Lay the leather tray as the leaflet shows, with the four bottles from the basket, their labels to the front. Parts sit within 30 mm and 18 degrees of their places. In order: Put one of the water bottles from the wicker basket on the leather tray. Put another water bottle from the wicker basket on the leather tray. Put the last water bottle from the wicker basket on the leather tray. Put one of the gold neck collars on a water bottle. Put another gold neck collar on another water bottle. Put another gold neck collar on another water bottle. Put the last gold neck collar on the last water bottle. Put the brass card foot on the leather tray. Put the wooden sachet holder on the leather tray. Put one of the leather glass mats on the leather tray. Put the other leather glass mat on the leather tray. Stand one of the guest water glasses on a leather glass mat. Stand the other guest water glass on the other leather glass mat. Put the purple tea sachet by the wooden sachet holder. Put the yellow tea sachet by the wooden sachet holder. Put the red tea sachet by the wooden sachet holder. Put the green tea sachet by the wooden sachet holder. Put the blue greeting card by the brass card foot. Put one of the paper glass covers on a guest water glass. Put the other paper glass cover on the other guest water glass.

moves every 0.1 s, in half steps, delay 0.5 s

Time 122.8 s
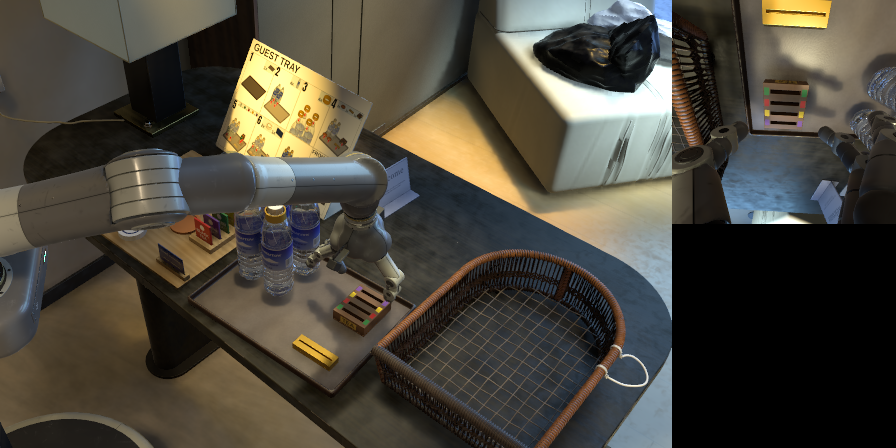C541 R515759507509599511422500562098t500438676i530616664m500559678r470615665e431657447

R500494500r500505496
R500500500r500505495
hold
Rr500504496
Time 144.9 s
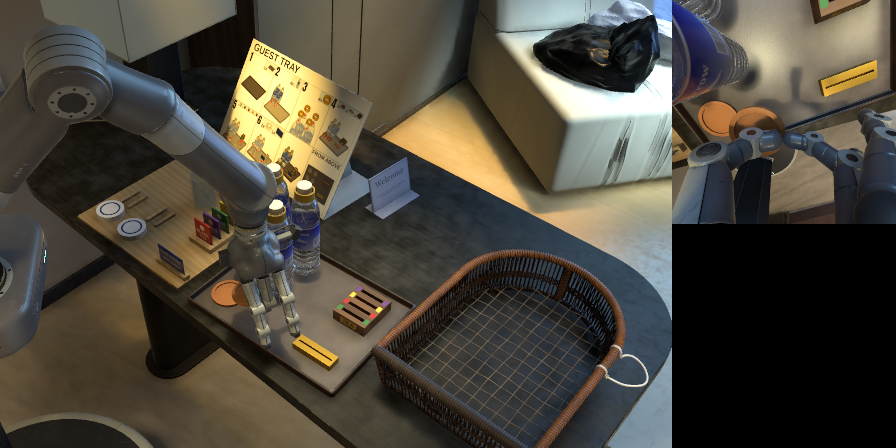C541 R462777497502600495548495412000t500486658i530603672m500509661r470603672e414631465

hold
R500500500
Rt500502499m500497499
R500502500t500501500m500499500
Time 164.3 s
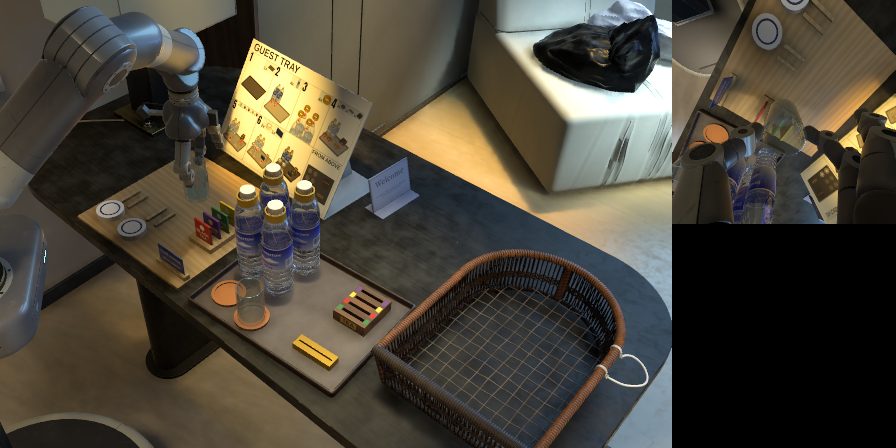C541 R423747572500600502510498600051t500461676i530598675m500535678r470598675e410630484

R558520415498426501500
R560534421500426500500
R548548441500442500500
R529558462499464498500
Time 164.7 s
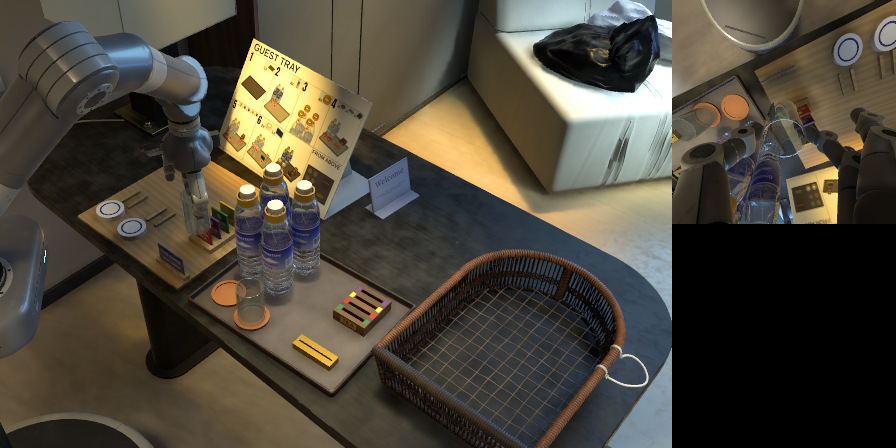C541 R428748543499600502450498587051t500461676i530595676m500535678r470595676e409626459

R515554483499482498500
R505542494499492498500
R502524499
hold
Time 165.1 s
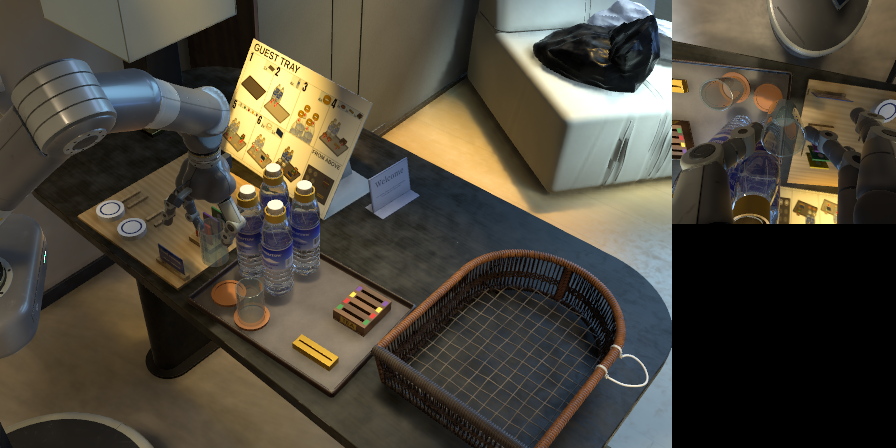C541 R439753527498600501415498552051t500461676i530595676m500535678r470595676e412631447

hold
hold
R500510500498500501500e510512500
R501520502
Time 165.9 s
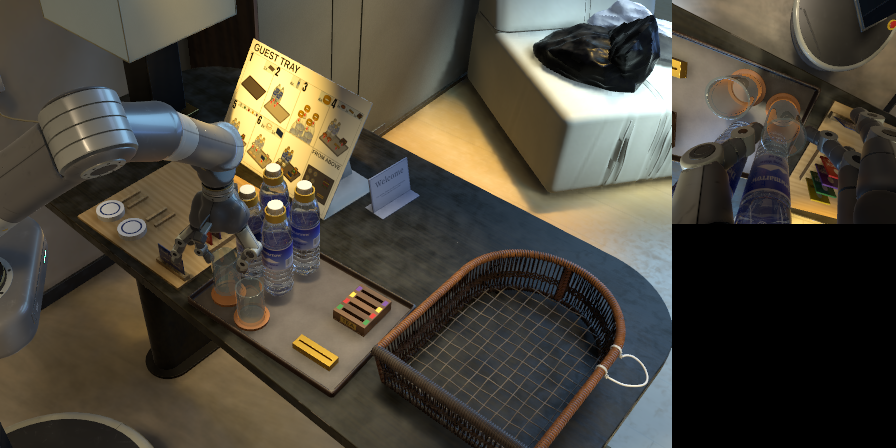C541 R444765521499600500407499536051t500461676i530595676m500535678r470595676e419638446

R498506501
hold
hold
hold
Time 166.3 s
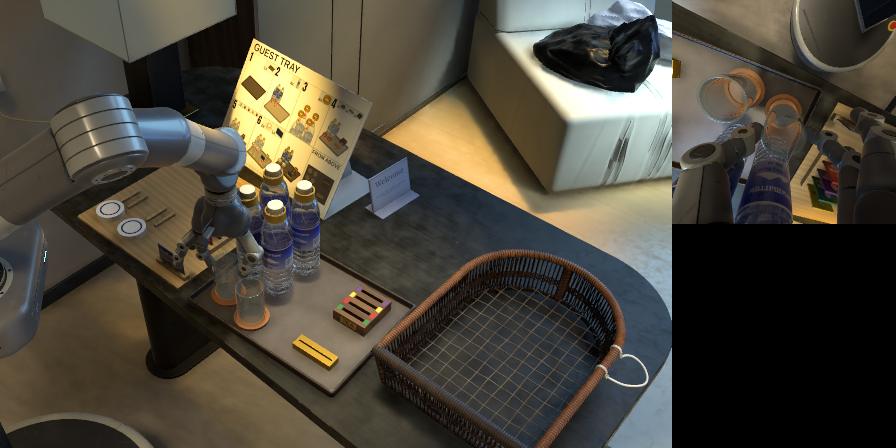C541 R444769522498600499407498536051t500461676i530595676m500535678r470595676e421640447

R502502499t500504499m500493499
Rt500501500m500499500
R500500500t500498500m500502500
R500498500t500497500m500503500
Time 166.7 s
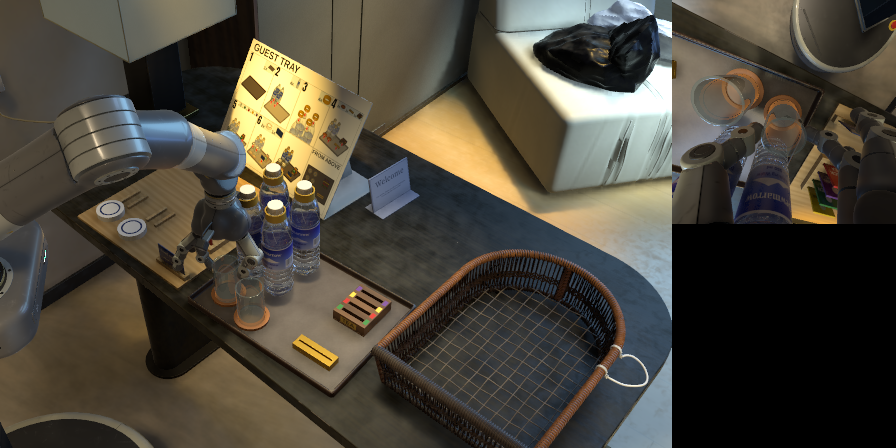C541 R444771522498600499407498536051t500461676i530595676m500535678r470595676e421641448

Rt500496500m500503500
R500494500t500495500i500508496m500505500r500508496
R500476500i500519490r500516491
R495454504500502500500i500520488r500517491
R472442516500508500500t500499500i500518488r500516490
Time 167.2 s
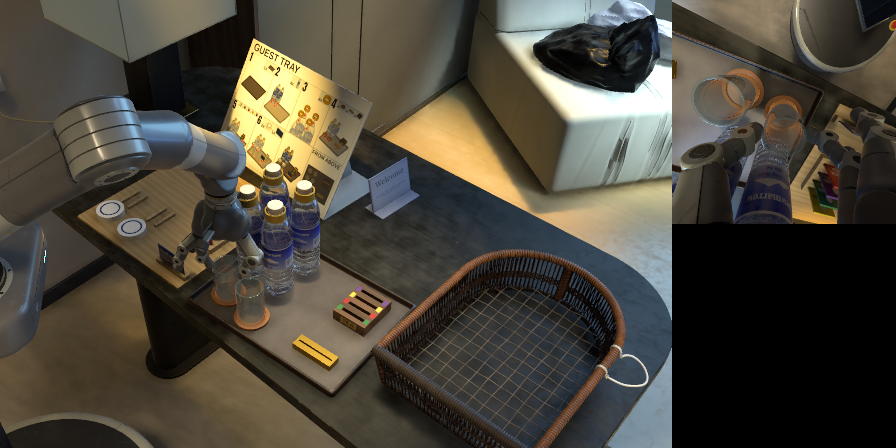C541 R444771522498600499407498536055t500459676i530595676m500538678r470595676e421641448

R450440533500514500500i500512490r500513490
R436452557500520500500i500509493r500511491e479470529
R431466578501524502500
R453474597501526502500
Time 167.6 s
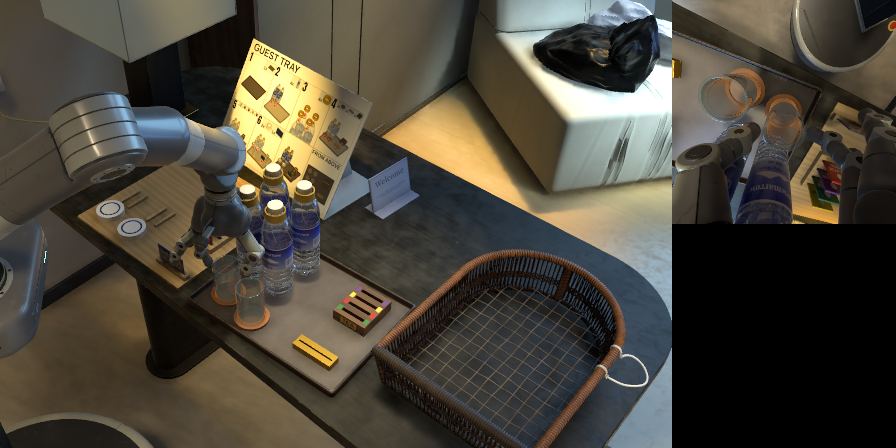C541 R444765522498600500407498536064t500455676i530611668m500542678r470608669e419638447

R481476610500522500500
R499488614500520500500r500501499
R511506605501518502500e529538581
R511532580503512500500e533546566
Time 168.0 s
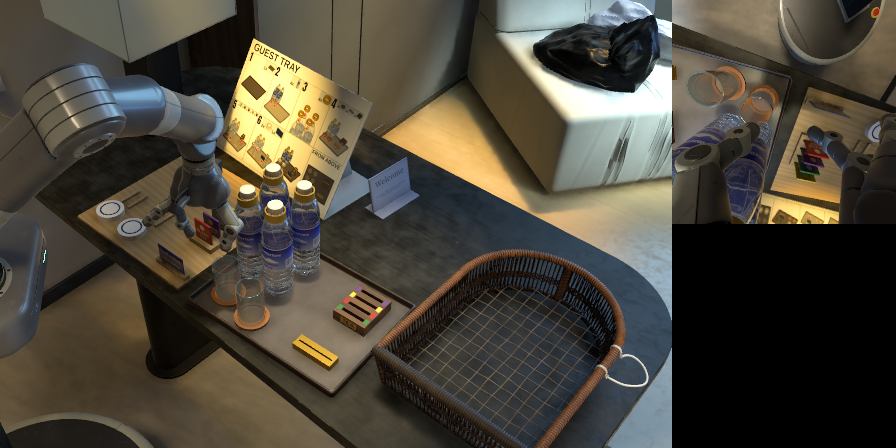C541 R432756531498600500412498547064t500455676i530623658m500542678r470622659e414632450

R508552550502506499500e528544549
R505552524
R503540508502502499500
R502522499i500500499
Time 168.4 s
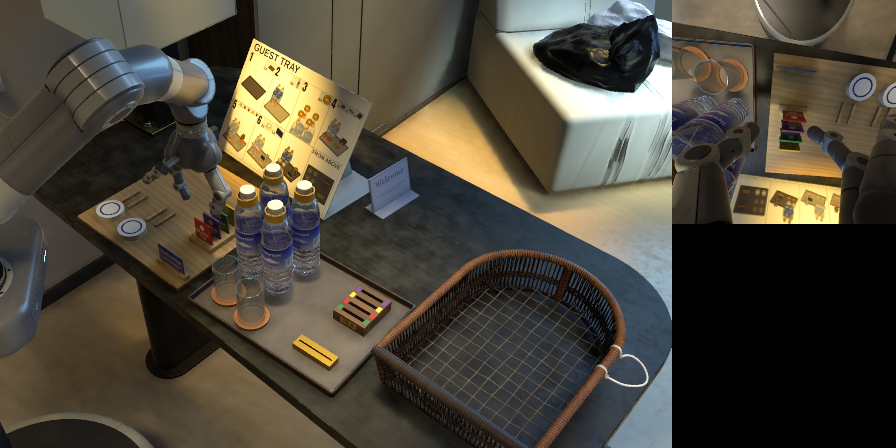C541 R429752558498600500422498563064t500455676i530624657m500543678r470624657e418635472

hold
Ri500501499
Ri500503497
R500502500m500499500
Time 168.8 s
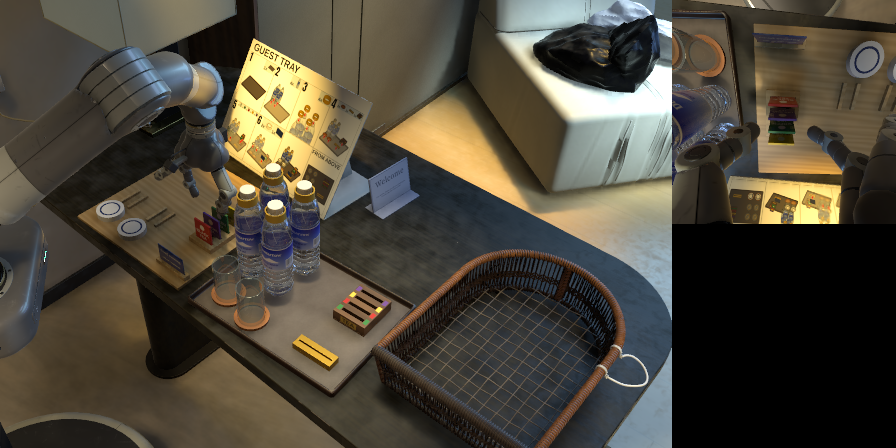C541 R430763566498600500425498566064t500455676i530624657m500543678r470624657e423643481

R501516502t500504500i500503498m500494499r500499501
R501534504500498500500t500502500i500504496m500498500r500501500
R500544503t500505499i500502498m500494499r500499502
R500544500t500501500i500502498m500501500r500501500
R500536500
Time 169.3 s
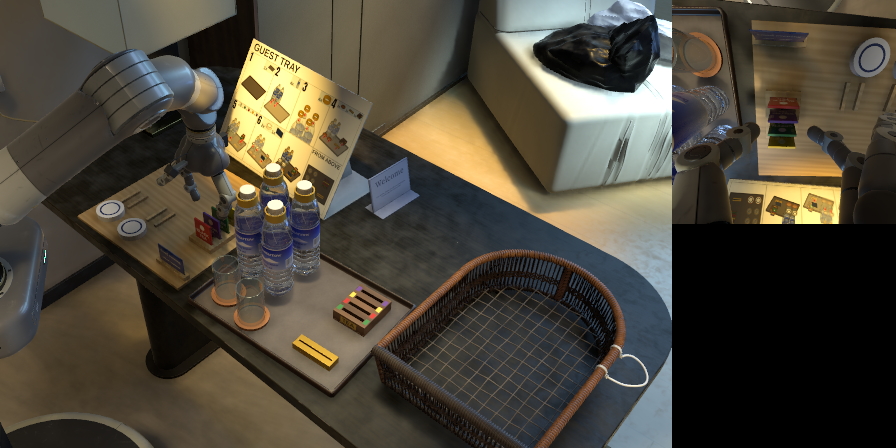C541 R430764565498600501425498566064t500455676i530621660m500543678r470624657e423643481

R500526500t500499501m500503501
R500514500
hold
hold
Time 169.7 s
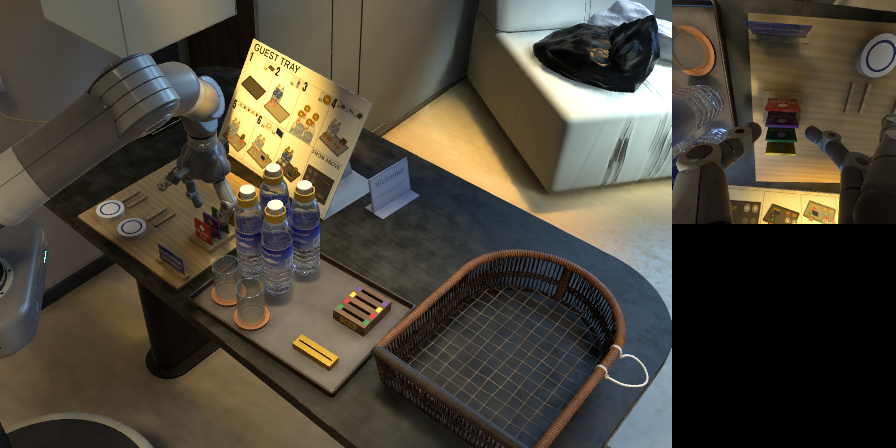C541 R431771566498600501424498565057t500458675i530624658m500538677r470625657e426648484

hold
hold
Rt500505500m500495500
hold
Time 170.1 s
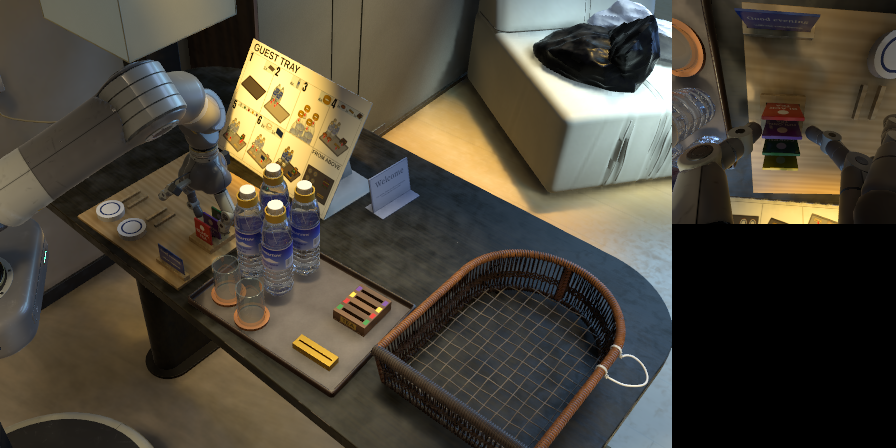C541 R431776566498600501424498565060t500457676i530624657m500541678r470625657e426650485

Rt500505500m500495500
Rt500506500m500494500
Rt500506500m500494500
Rt500501500m500499500
Rt500503499i500498502m500495499r500498502
Rt500504499i500493506m500494498r500493506
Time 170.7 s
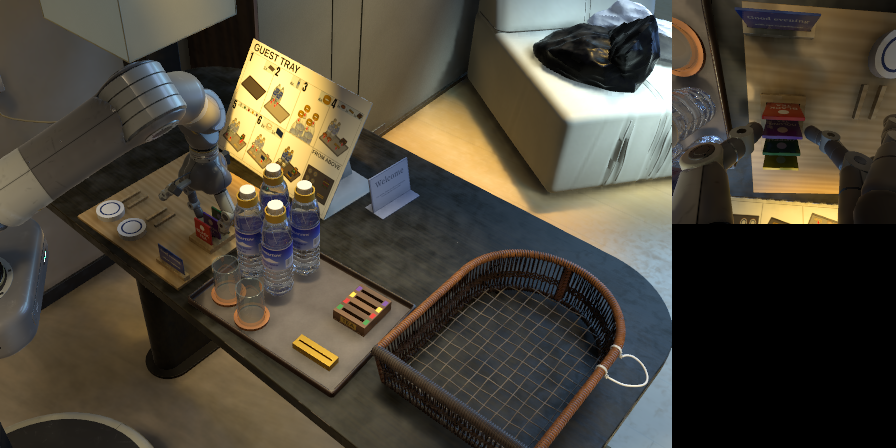C541 R431776566498600501424498565053t500461676i530624657m500537678r470625657e426650485

R500488500t500505499m500493498
R500464500i500492506r500492506
R500432500i500493505r500493506e486468475
R499406498i500493505r500493505
R502388499i500493504
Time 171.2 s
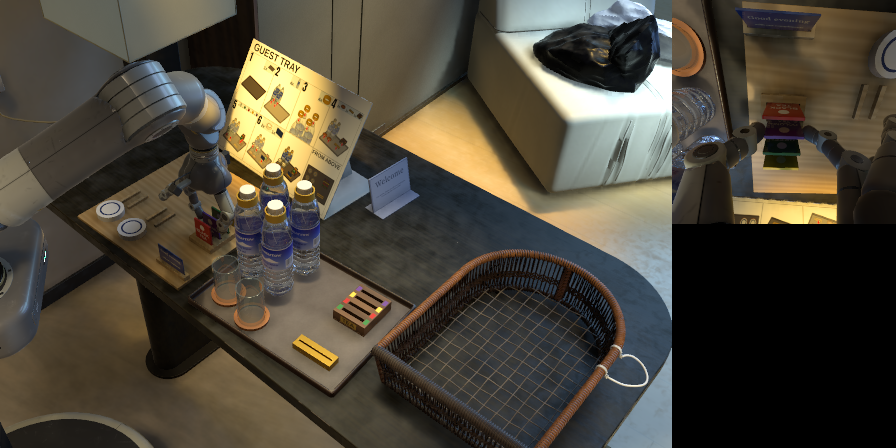C541 R431776566498600501424498565048t500463676i530624657m500535679r470625657e426650485

R500378500i500495503r500500499
R505378496e461450469
R518378491e464456467
R535386480e467462467
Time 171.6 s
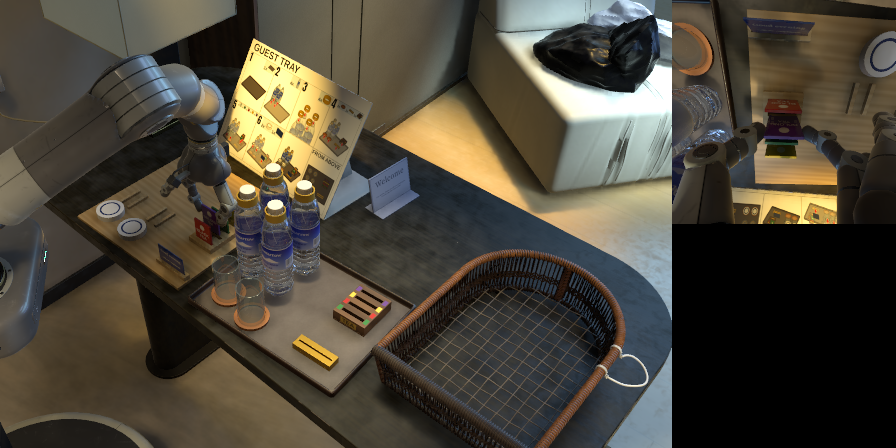C541 R431768566499600501424498565047t500464676i530615665m500534678r470616664e424646482

R555396470
R575414460
R592436449500498500500
R602458442
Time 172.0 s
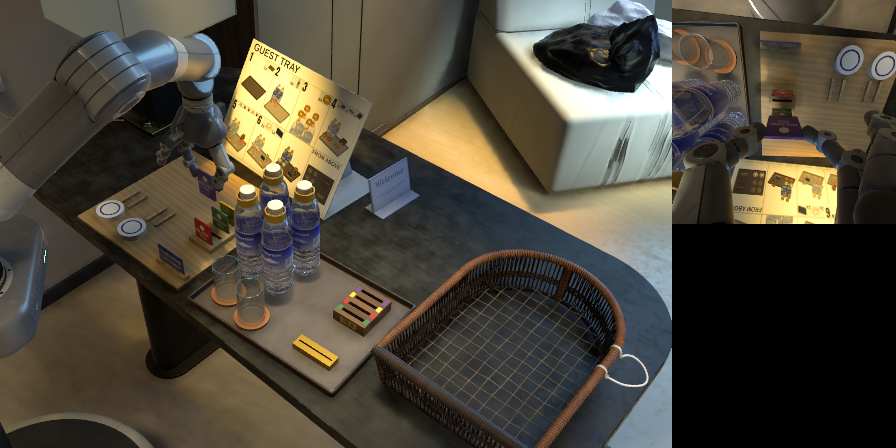C541 R431742566499600501424498565047t500464676i530609669m500534678r470608670e416633475

R608476440
R609486439498500501500e528526484
R609490439e530530487
R609492439499500498500e530530492
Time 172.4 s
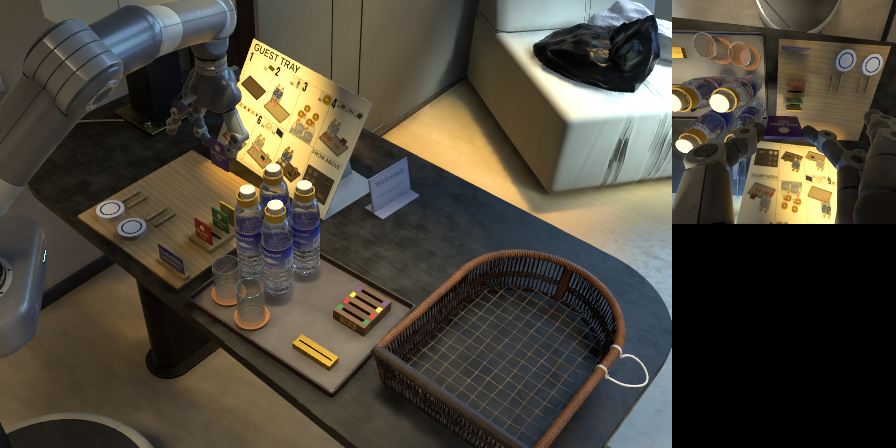C541 R442719559499600501424498565047t500464676i530608669m500534678r470609670e410626468

R608492440
R609494439499498498500
R609498439
R606510441
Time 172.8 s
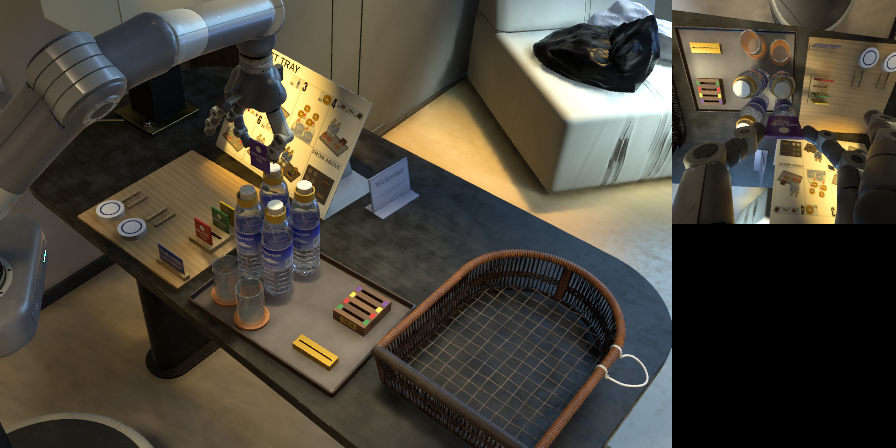C541 R465712546498600502423497564047t500464676i530608669m500534678r470609670e413629463

R603526444
R592552449
R575580457499498498500
R554602469e536568495
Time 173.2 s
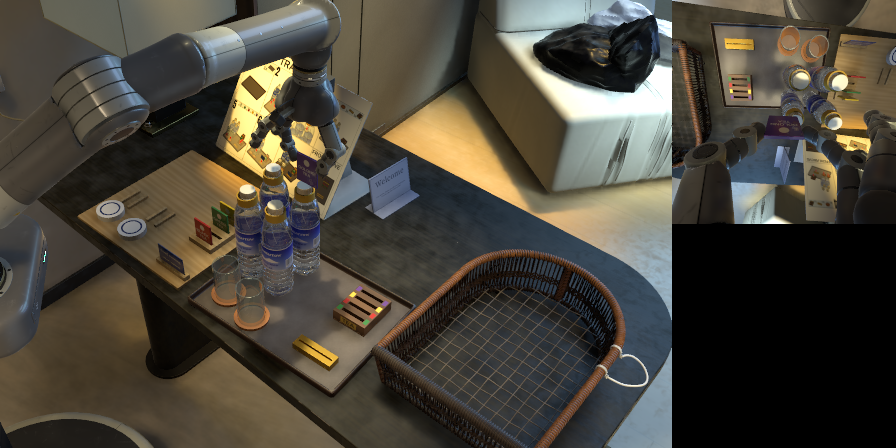C541 R492711531498600502422497563047t500464676i530608669m500534678r470609670e422639464

R533616484e528562484
R517622492
R504622499
R498612501
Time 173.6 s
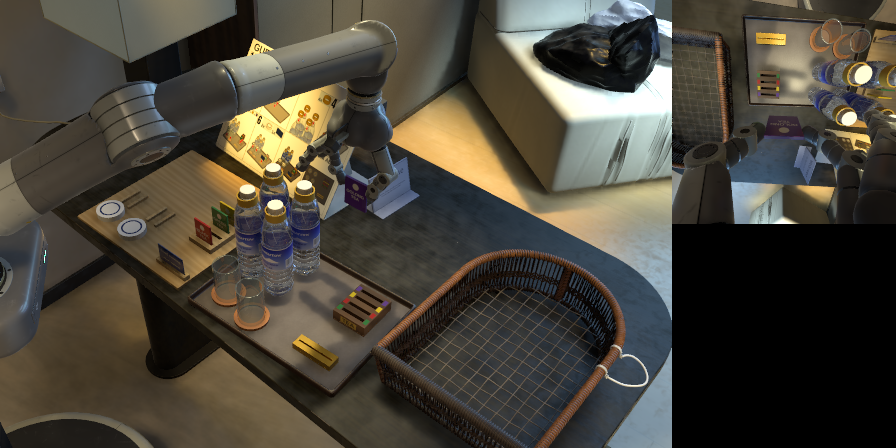C541 R513719518497600501422497563047t500464676i530608669m500534678r470609670e431653468

R497596502
R500576503
R500556503e507530490
R498534501
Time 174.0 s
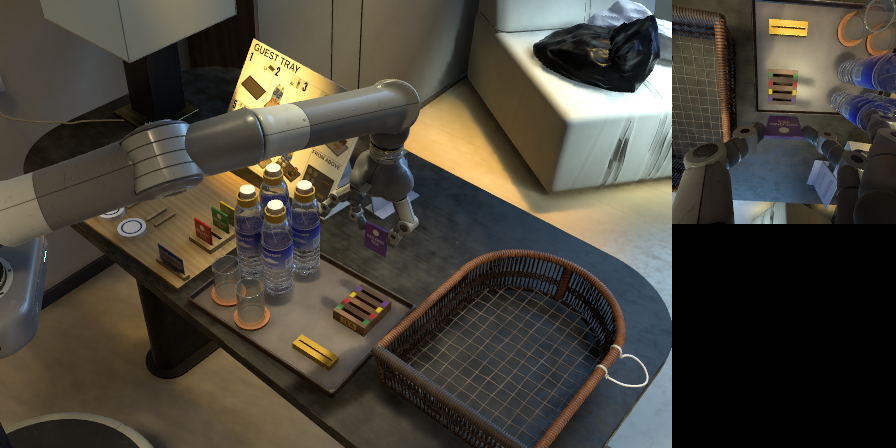C541 R520744514497600501422497562047t500464676i530608669m500534678r470609670e437666465

hold
hold
R500498500
hold
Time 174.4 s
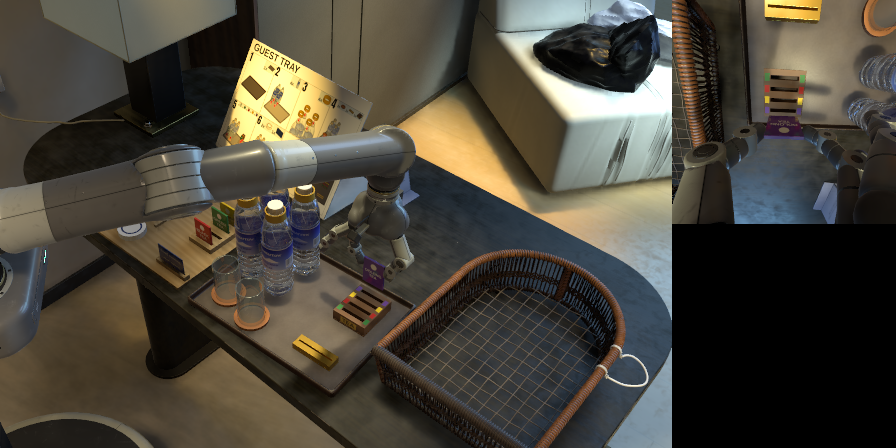C541 R520764515498600501422498562047t500464676i530608669m500534678r470609670e439674464

R500504500
R500510500
R500512500
R500510500
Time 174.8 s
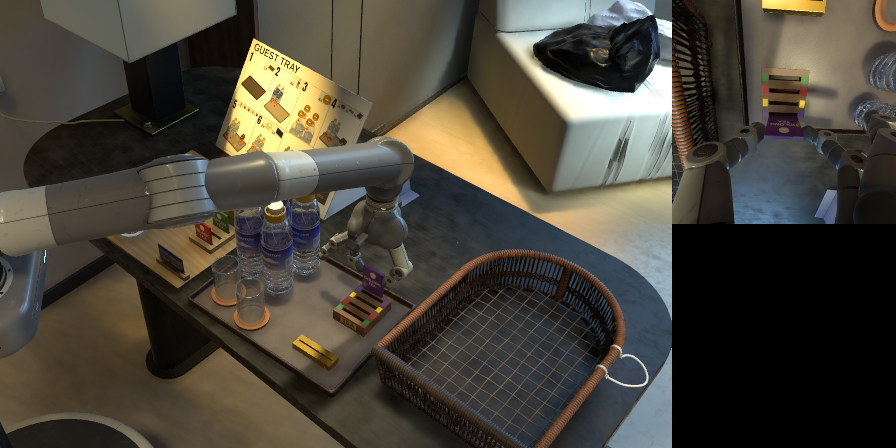C541 R520767515498600501422498562047t500464676i530608669m500534678r470609670e440675463

R500514500
R500522500
R500528500
R500528500
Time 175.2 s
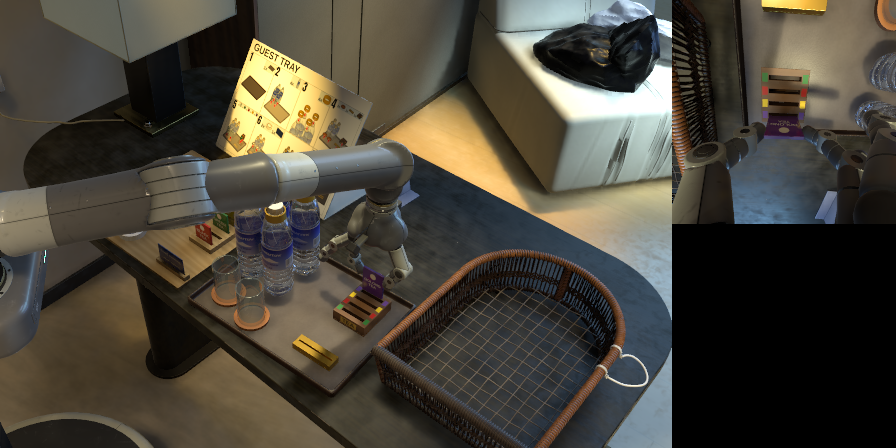C541 R520769515498600501422498562047t500464676i530608669m500534678r470609670e440676463

R500522500
hold
hold
hold
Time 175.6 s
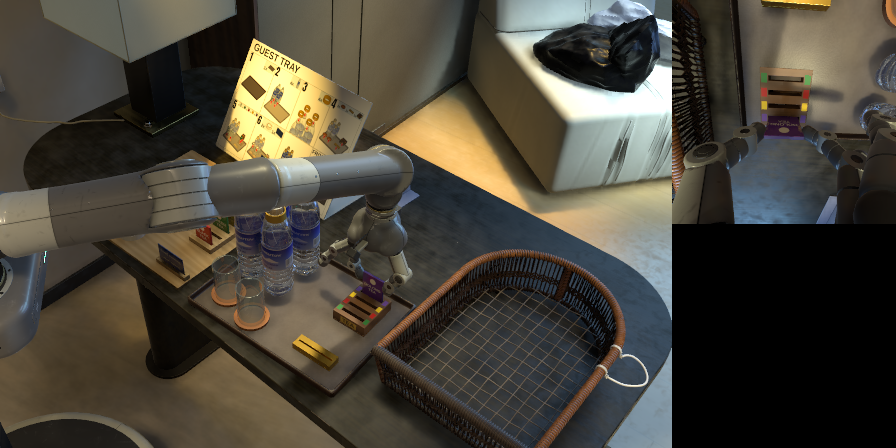C541 R520773515498600501422498562047t500464676i530608669m500534678r470609670e440678464

Rt500504499m500496499r500505496
R500502500t500501500m500499500r500502499
Rt500499500m500501500r500501500
R500500500t500497500m500502500
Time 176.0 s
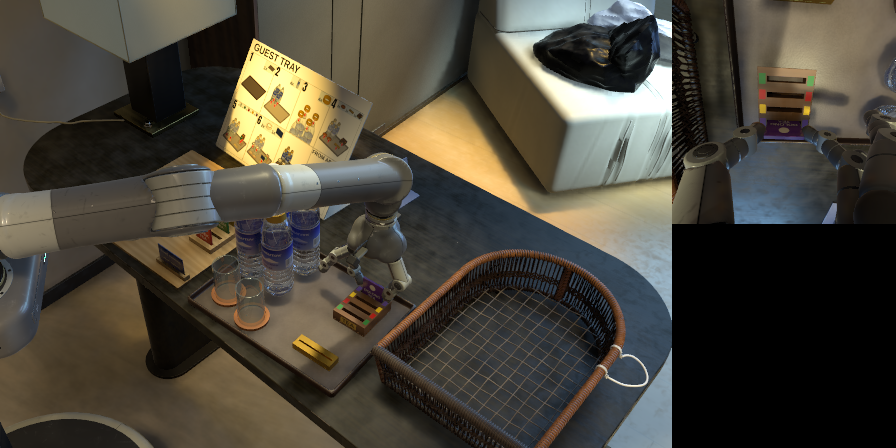C541 R520776515498600501422498562047t500464676i530608669m500534678r470609670e441680464

R500498500t500496500m500503500
R500494500t500495500m500504500
R500474500t500495500i500508495m500504500r500508494
R500448500t500497500i500511492r500511491
R500418500i500512491r500508494
R499396498i500509493r500506496e486450498
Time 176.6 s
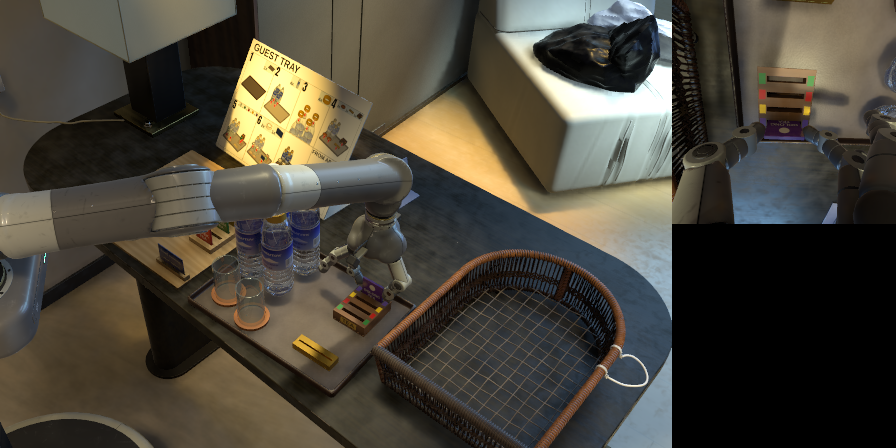C541 R520776515498600501422498562050t500463676i530608669m500536678r470609670e441680464

R500382500i500506495r500512490e481448502
R498378501r500509492e482452509
R492380506i500502498r500507494
R483382513
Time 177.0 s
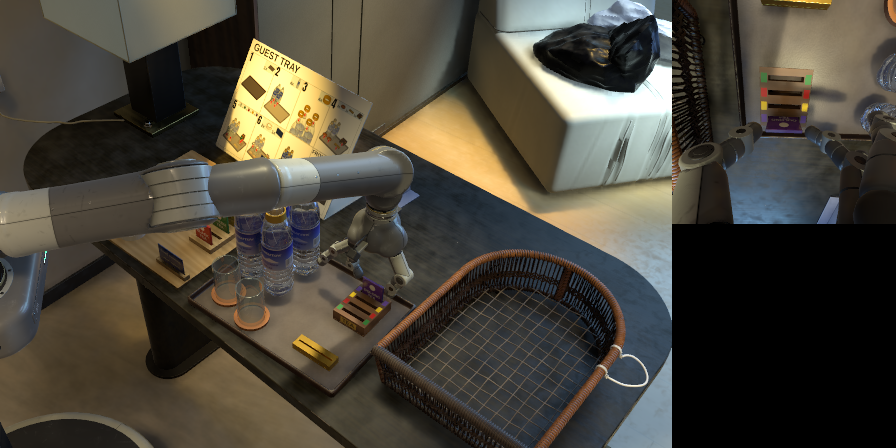C541 R520768515498600501422498562059t500458676i530616664m500540678r470613667e439673464

R464390528500502500500
R443404541
R425430553
R412456566
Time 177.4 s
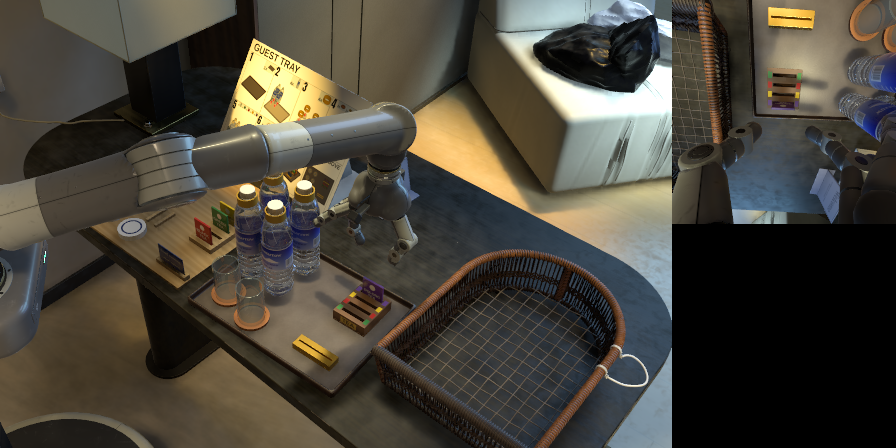C541 R520742515499600501422498562059t500458676i530623658m500540678r470623659e435662465

R404482572e471458495
R401498574501502502500
R402508573
R402510573
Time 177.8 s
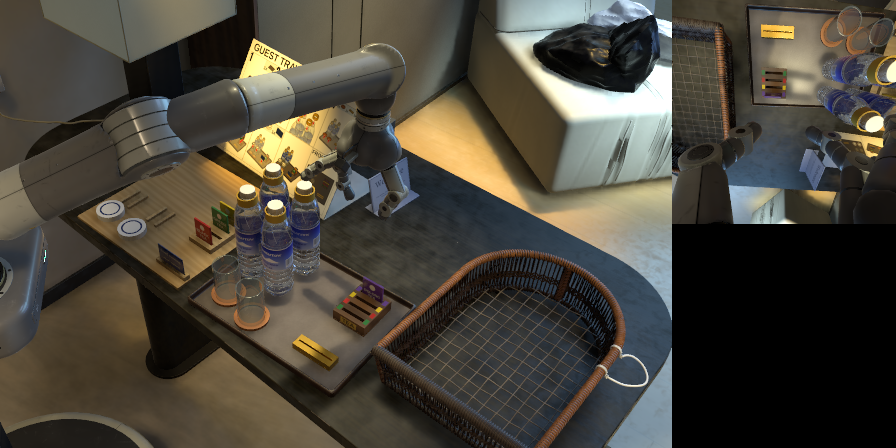C541 R510719522499600502422498563059t500458676i530624657m500540678r470625657e428647466

R401510574
R401510571500502500500e485482519
R401512571e490490523
R404518572
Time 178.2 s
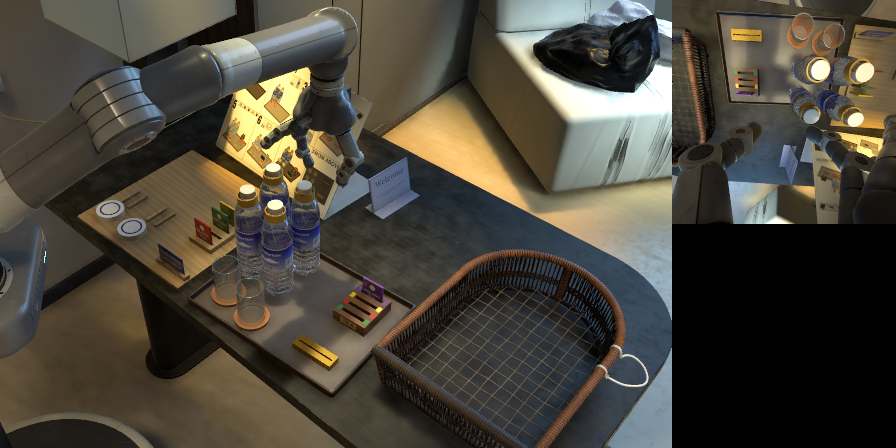C541 R492716536499600501423498564059t500458676i530624657m500540678r470625657e422640465

R407532569501500502500
R413550564
R426574555
R440594544501500502500
